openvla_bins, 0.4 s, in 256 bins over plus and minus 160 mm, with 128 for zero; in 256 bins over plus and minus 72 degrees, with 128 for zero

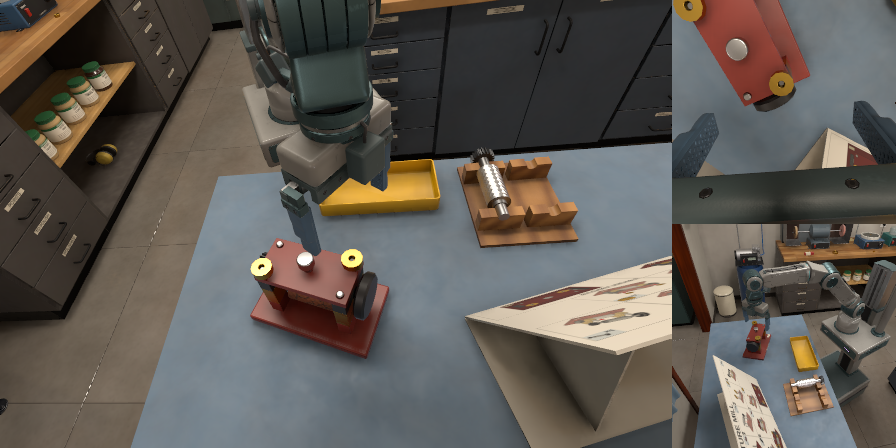R 13 -16 420, 11 62 77, 66 -63 41, 110. Camera 548, -12 -62 -77

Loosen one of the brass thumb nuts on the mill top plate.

129 132 129 128 130 131 255
